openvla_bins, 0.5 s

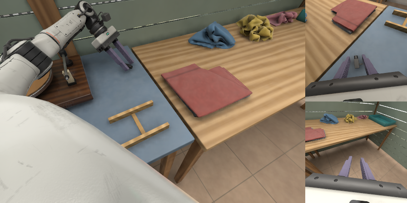R 674 166 188, 17 -23 96, 98 17 -14, 34. L -116 -177 668, 58 65 48, -31 73 -61, 48. Base. Head 35 50. Camera 422, 0 -64 -77

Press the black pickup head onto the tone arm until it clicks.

128 128 128 128 128 128 67 128 128 128 128 128 128 1 128 128 128 128 128
